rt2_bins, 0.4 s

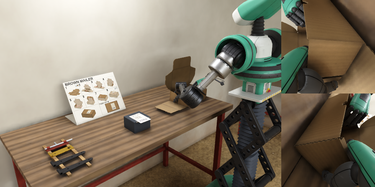R 500 -150 878, 50 11 -86, -5 99 10, 4, tips 15 40 122, 21 58 123, 5 59 123, -13 60 121, -28 62 109. L 501 91 886, 62 7 -78, -12 99 0, 3, tips 18 -30 125, 25 -47 124, 5 -50 123, -12 -53 120, -27 -51 109. Base. Camera -637 1364 1559, 72 -60 -34, -64 -76 -3

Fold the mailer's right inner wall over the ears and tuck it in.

0 128 128 122 113 116 128 255 128 129 128 128 126 127 128 125 126 128 127 127 128 128 128 117 144 168 126 175 130 147 126 142 127 127 108 129 128 113 130 128 113 129 128 106 128 128 128 128
